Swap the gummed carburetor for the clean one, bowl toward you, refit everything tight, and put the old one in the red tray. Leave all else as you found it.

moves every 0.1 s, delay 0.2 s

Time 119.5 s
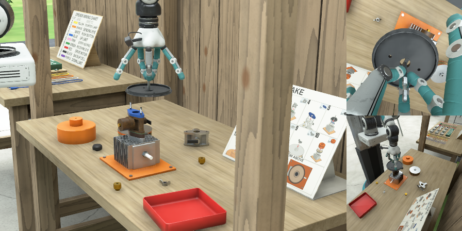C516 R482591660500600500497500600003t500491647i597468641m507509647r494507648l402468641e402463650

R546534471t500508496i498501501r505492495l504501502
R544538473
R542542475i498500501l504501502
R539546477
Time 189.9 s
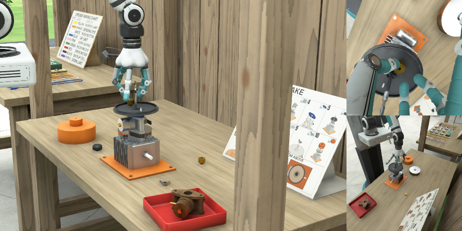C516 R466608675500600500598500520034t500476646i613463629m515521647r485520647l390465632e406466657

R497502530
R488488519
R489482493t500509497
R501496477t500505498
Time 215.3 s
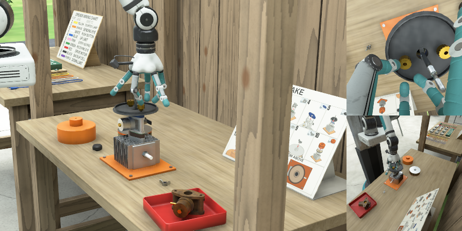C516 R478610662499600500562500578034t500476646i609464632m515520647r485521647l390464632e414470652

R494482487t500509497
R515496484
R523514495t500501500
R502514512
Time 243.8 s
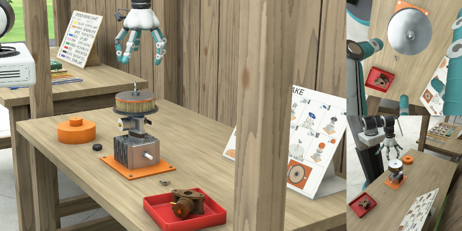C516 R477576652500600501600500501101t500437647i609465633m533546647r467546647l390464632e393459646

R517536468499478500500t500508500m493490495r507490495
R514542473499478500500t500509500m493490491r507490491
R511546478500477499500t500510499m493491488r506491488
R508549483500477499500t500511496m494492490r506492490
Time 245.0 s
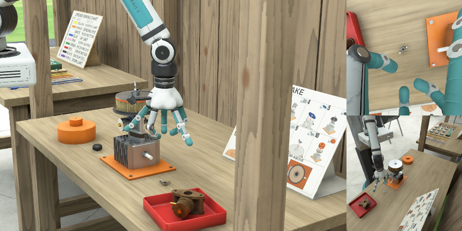C516 R491630627499600501554500584034t500471633i609465632m514519633r486519633l390465632e432485635

R499528499499487499500t500499498i502499498m498497498r502497498l499499499
R499524500500489500500t500501499i503498497m499500499r501500499l497499497
R499520500500491500500t500505498i503499497m499498499r501498499l498499498
R499511500500495499500t500507498i499500500m498497498r502497498l502500501
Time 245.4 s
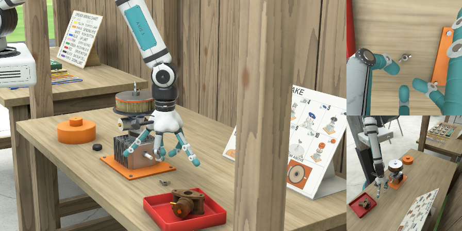C516 R492646626500600500533500594029t500474633i609465633m513517632r488517632l390464632e440496634

R499503500t500507497i495502504m497496497r503496497l505502505
Rt500500501i504499496m501502501r499502501l496499497
Ri505498496l496499497
Rt500497503l494498495
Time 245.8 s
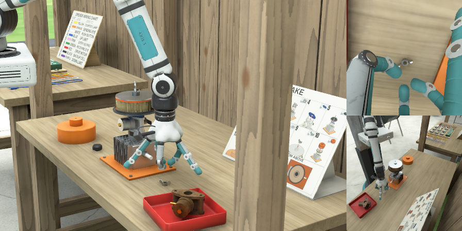C516 R492652626500600500525500597020t500481630i606466635m510514630r490514630l393465634e443500633

hold
Ri504499496
R499499501
hold
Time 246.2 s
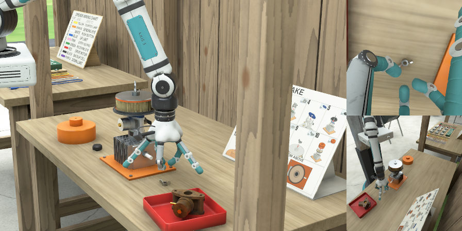C516 R492652626500600500525500597026t500479633i610464632m512517632r488517632l388464630e443500633

Ri501500499l498499498
hold
hold
R499510500500513500500
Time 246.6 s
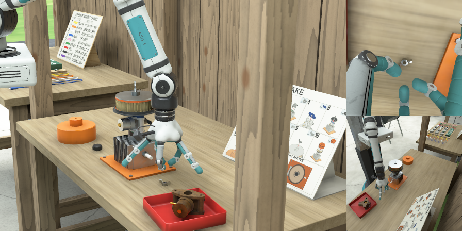C516 R492652626500600500525500597026t500479633i613463629m512517632r488517632l388464630e443500633

R499521500500524500500
R499526500500518500500
R499525500500507500500
R498521500
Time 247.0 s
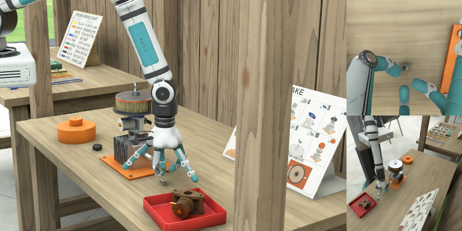C516 R491658626500600500545500589026t500479633i613464629m512517632r488517632l387463629e445504633

R499515500
R499507500
R500501500
hold
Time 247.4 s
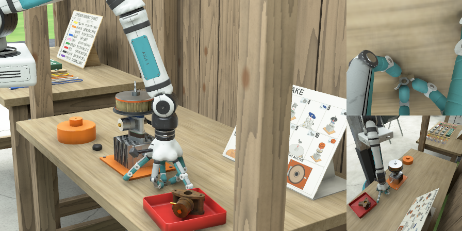C516 R491667626499600500548500588026t500479633i613464629m512517632r488517632l387463629e448511632

hold
Rt500501500m500499500r501499500
Rt500505500m498496500r502496500
hold
Rt500505500m497497500r503496500
Rt500505500m497497500r503497500
Rm497497500r503497500
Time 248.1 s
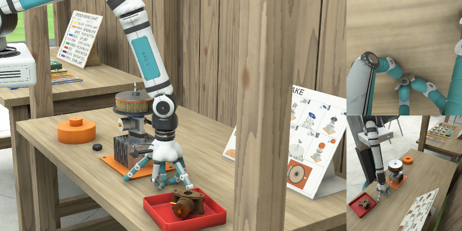C516 R491667626499600500548500588020t500483632i613464629m511515632r489515632l387463629e449512632

Rt500505500m497496500r503496500
Rt500501499m500500499r500499499l501500500
Rt500502498i497501503m499498498r501498498l502501502
Rt500504496i494502505m498497497r502497497l506502505
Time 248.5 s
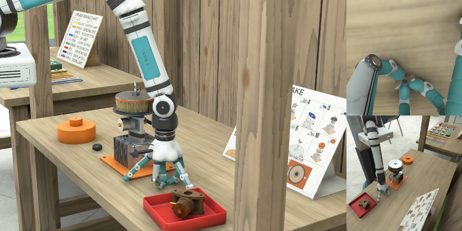C516 R491667626499600500548500588013t500486633i613464629m509512633r491512633l387463629e449512632

R499498500t500504497l506502505
R499489500i494502505l506502505
R499478500i494502505l506502505
R499467500i494502505l506502505
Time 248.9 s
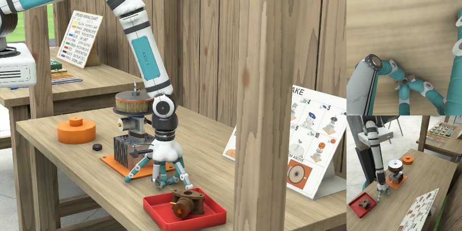C516 R491666626499600500548500588012t500487632i608465633m509512632r492512632l392465634e448510633

R499458501i494502504l506502504
R498449503i494502504l506502504
R496444506i493502504l506502504
R494442509i493502504l507502504
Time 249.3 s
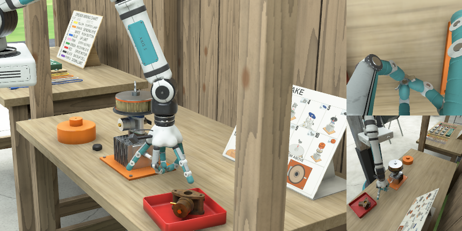C516 R491650627500600500548500588012t500487632i601468639m509512632r492512632l399467639e441496634

R492441512i493502504
R490442516i494502503
R488444520l504502502
R486447524
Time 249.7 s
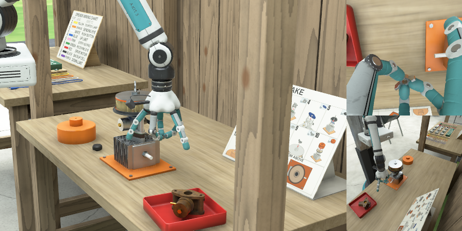C516 R489628630500600500548500588012t500487632i594470643m509512632r492512632l406469643e430482637

R483449528
R480453532
R479459536
R478467538
